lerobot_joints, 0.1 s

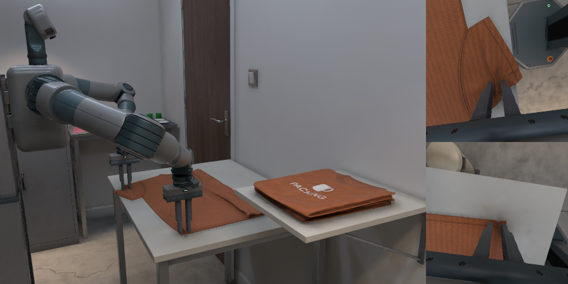R joints 71 64 -103 117 67 -67 -32, 462 -369 814, 1 0 -100, -100 0 -1, 20. L joints 82 34 -125 133 -124 68 19, 366 159 814, 0 0 -100, -100 0 0, 19. Torso joints 775. Base. Camera 61 -1531 1411, 40 89 -23, 91 -41 -1
{"right_j1.pos": 71.4, "right_j2.pos": 64.5, "right_j3.pos": -103.4, "right_j4.pos": 116.9, "right_j5.pos": 67.4, "right_j6.pos": -67.1, "right_j7.pos": -32.1, "right_grip.pos": 16, "left_j1.pos": 82.0, "left_j2.pos": 33.8, "left_j3.pos": -125.3, "left_j4.pos": 133.2, "left_j5.pos": -124.3, "left_j6.pos": 67.6, "left_j7.pos": 18.5, "left_grip.pos": 15, "t1.pos": 774.6, "forward.pos": 0.0, "left.pos": 0.0, "turn_left.pos": 0.0}

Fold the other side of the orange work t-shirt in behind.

{"right_j1.pos": 71.4, "right_j2.pos": 63.7, "right_j3.pos": -103.3, "right_j4.pos": 115.6, "right_j5.pos": 68.1, "right_j6.pos": -67.2, "right_j7.pos": -32.7, "right_grip.pos": 14, "left_j1.pos": 82.2, "left_j2.pos": 33.8, "left_j3.pos": -125.3, "left_j4.pos": 132.2, "left_j5.pos": -123.7, "left_j6.pos": 67.0, "left_j7.pos": 17.4, "left_grip.pos": 12, "t1.pos": 774.1, "forward.pos": -0.1, "left.pos": 0.0, "turn_left.pos": 0.0}
